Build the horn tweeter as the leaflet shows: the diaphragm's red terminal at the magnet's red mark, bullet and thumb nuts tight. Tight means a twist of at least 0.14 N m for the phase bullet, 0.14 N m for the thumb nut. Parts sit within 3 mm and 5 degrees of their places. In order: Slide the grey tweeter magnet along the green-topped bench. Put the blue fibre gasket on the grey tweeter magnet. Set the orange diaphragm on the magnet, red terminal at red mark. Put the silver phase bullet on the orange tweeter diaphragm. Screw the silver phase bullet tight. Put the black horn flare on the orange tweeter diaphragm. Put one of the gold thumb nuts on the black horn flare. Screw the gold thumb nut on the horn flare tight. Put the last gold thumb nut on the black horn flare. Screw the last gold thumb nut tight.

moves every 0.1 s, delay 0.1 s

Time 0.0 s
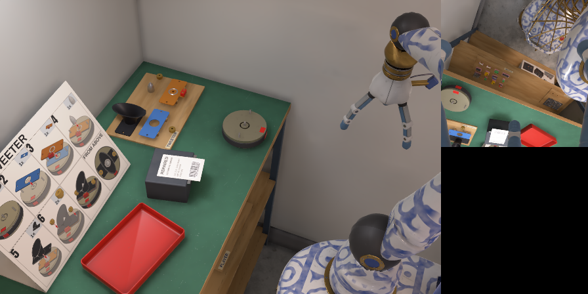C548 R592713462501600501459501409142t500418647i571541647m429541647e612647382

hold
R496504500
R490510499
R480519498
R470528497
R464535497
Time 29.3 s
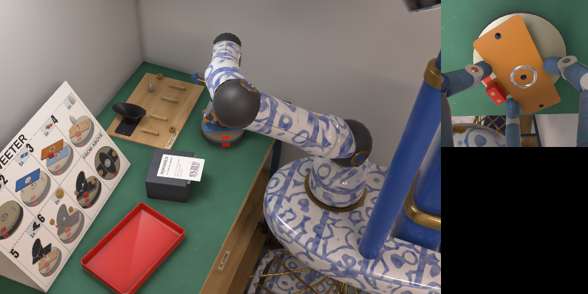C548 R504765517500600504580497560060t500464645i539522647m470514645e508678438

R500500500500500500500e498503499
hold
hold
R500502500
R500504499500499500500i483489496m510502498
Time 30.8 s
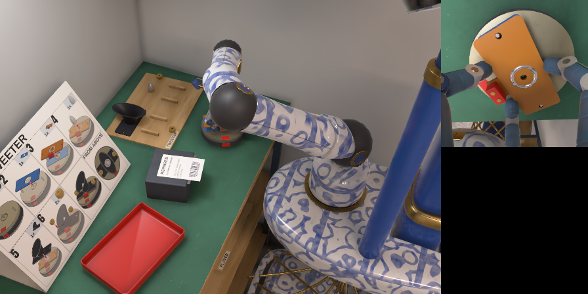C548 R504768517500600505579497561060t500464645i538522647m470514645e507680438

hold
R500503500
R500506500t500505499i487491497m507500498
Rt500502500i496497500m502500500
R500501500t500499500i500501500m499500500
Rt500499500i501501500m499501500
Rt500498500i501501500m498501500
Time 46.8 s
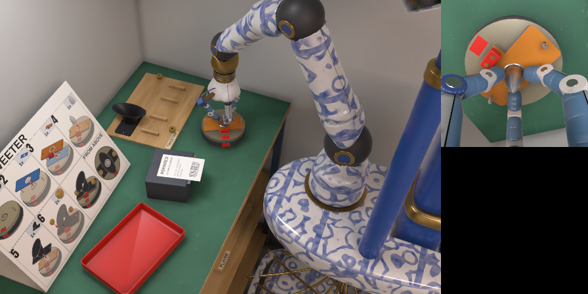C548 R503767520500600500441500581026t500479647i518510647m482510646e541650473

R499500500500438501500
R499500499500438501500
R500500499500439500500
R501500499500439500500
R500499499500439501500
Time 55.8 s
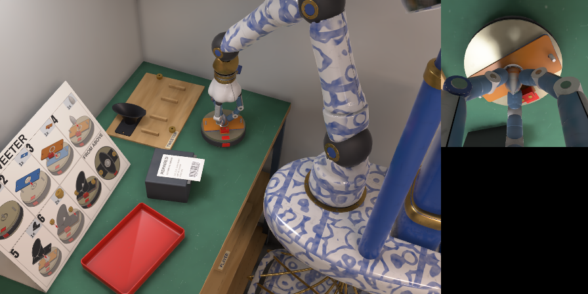C548 R503767520500600500559500419016t500483647i513507646m486508646e552649485

R500499499500550499500
R500499499500561499500
R499500499500562499500
R499500500500562500500
R499499500500562499500
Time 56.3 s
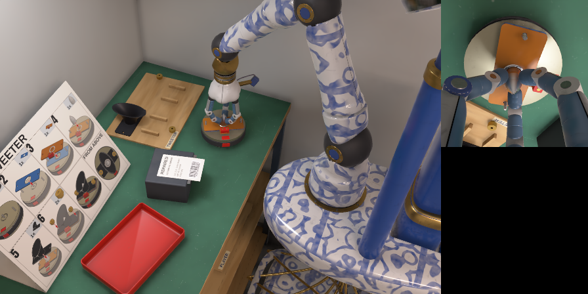C548 R503767520500600500451500413016t500483647i513507646m486509646e549649481

R499499500500561499500m511491494
R499500500500561499500
R499500501500562500500
R499500501500562500500e490501491
R500500501500561499500
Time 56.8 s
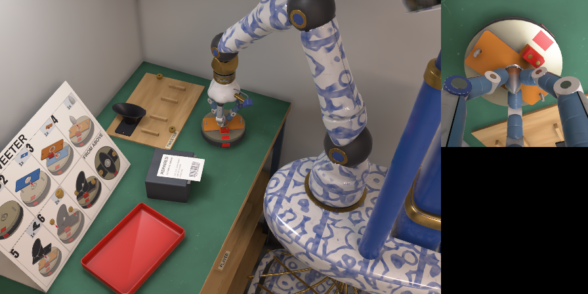C548 R503767520500600500400500495016t500483647i513507646m487508646e545649477

R500500501499561499500
R500500502500562499500m510490494
R500500501500562499500
R501500501500561500500
R501500501500561500500
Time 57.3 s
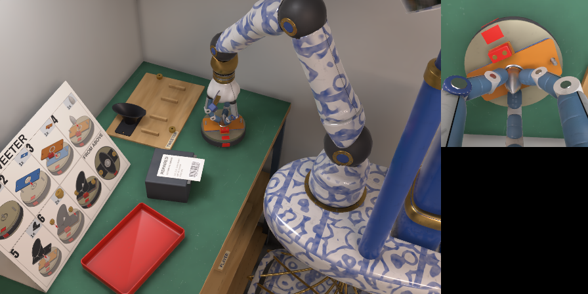C548 R503767520500600500451500587016t500483647i513507646m486508646e541650473

R501501501500562499500
R501501501500562499500e487504488
R502501500500562499500
R502501500500561499500i490493494
R502501500500561499500
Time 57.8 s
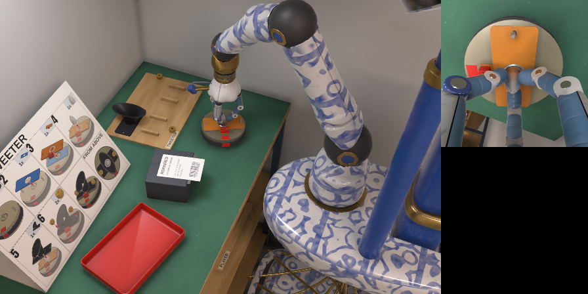C548 R503767521500600500558500582016t500483647i513506646m486508646e535652467

R501501499500562499500
R501501499499562499500
R501501499500561499500
R501501499500561499500
R500501499500557499500t500510496i492495496m507493495e482512484
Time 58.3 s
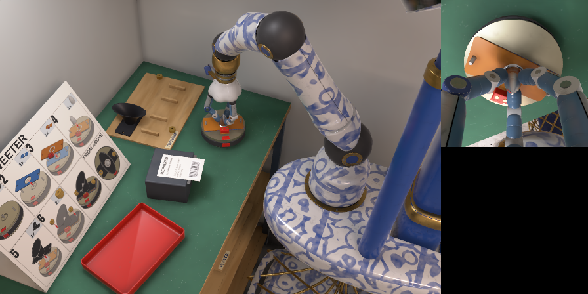C548 R504767520500600500596500473016t500483647i513506646m486508646e528655461

R500501499500537499500t500503499i497498499m503497499
R500500499500510499500t500499500i501500500m499500500
R500500500500477500500t500498500i501500500m499500500
R500500500500452501500t500498500i502501500m498501500
R500500501500441501500t500498500
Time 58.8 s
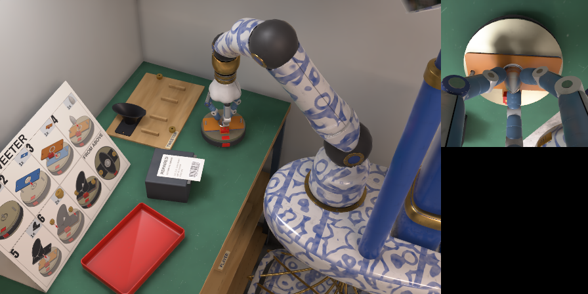C548 R504767520500600500599500485020t500480647i515508646m484508646e528656460

R500500501500438501500i502501500m498502500
R499499501500438501500m499501500
R500499501500438501500i502501500
R500499501500439501500i502501500m499501500
R499499500500438501500i501502500
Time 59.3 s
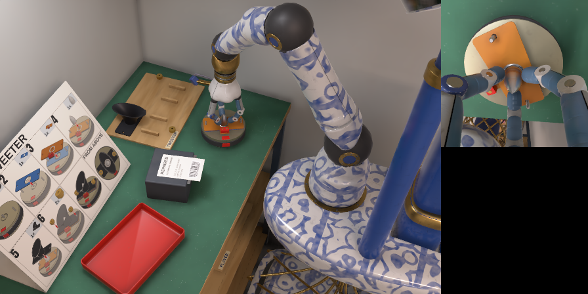C548 R503767521500600500556500583024t500479647i517509646m483510646e535652468

R499499500500438501500t500500499
R500500500500439501500
R499500500500439501500
R499499500500439501500i501500500
R499499499500439501500
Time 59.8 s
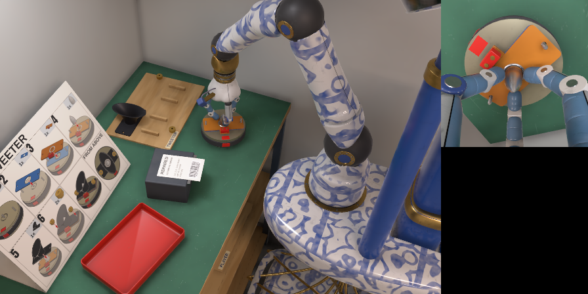C548 R503767521500600500450500587026t500479646i518510646m482510646e541650473

R500500499500439501500
R500500499500438501500
R500500499500438500500
R500500499500439500500
R500499500500439501500
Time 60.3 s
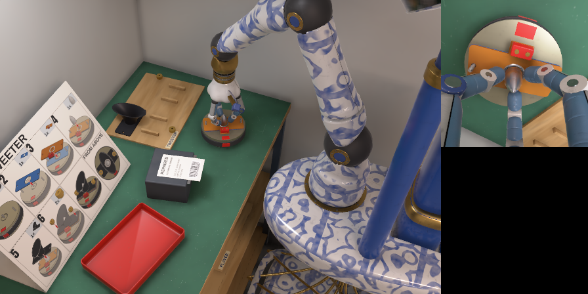C548 R503767520500600500402500482026t500479646i518510646m482511646e545649478

R501499500500439501500
R501500499500438501500
R501500499500438501500
R501499500500439501500
R501499500500439501500
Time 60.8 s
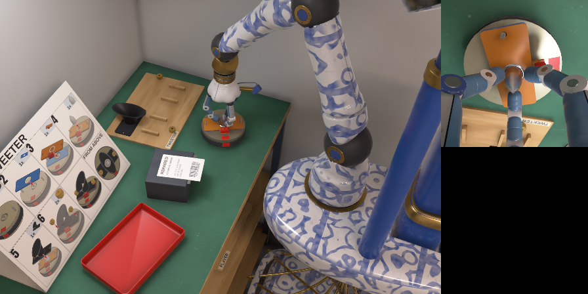C548 R503767520500600500463500407026t500479646i518510646m482511646e549649482

R501500500500438500500
R501500500501438500500
R501500501500443501500t500502500i498499500m502499500
R501500500500464501500t500504500i496498500m503498500e502500502
R500500500500486500500i496498500m503498500
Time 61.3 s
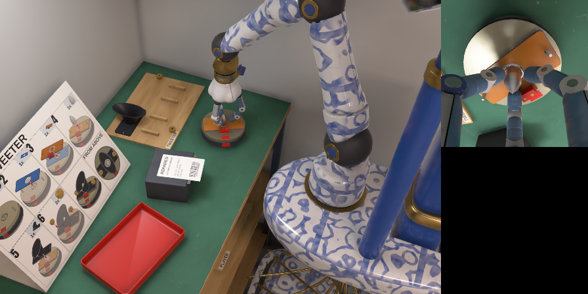C548 R504767520500600500557500418023t500480646i517510647m483510646e552649485

Rt500502500i496498500m504498500
R500500500t500499500i496498500m504498500
Rt500501500i499500500m500499500
Rt500505498i496498497m504497497
Rt500509496i492495495m508495495
Rm509495495
hold
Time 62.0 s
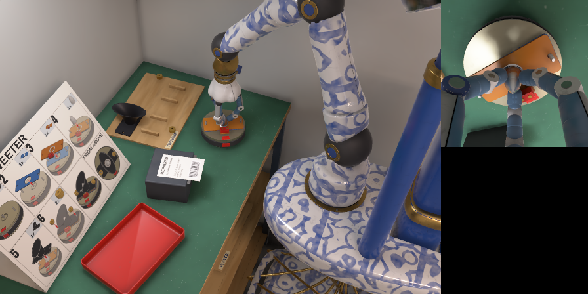C548 R503767520500600500558500419016t500482646i512507645m486508646e552649484

Rt500507497
Rm508494496
hold
R500500500500504500500t500509497i491495496m510493495
R500500500500525500500t500511495i488493493m513492492
R500500500500548500500t500512495m513491492
R499500499500559500500t500512494i487492492m514490491
R499500500500561499500t500514493i485491491m516489490
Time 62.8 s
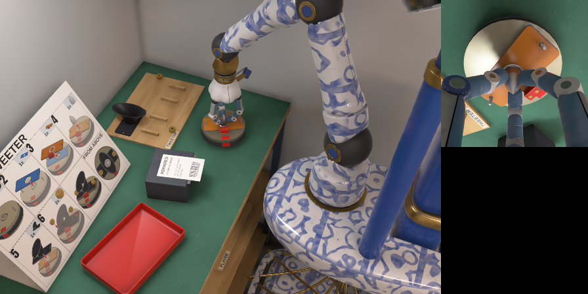C548 R503767520500600500505500400015t500483646i512507645m487508646e550649482

R499500500500562499500t500516492i483490489m518488488
R499500500500562499500i482489489m519487488
R499500500500561500500t500516492m518487488
R499500501500561500500
R500500501500562499500
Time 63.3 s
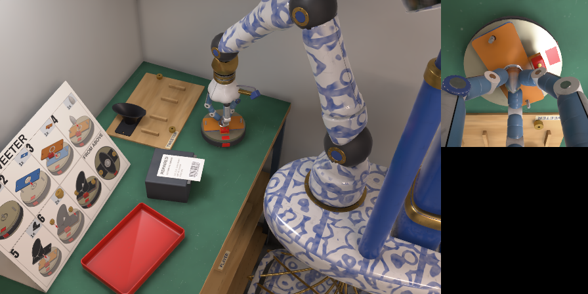C548 R503767520500600500413500451015t500483646i512507645m487508645e547649479

R500500501500562499500
R500501501500562499500
R500501501500561500500
R500501501500561500500
R501501501499562499500e489503490
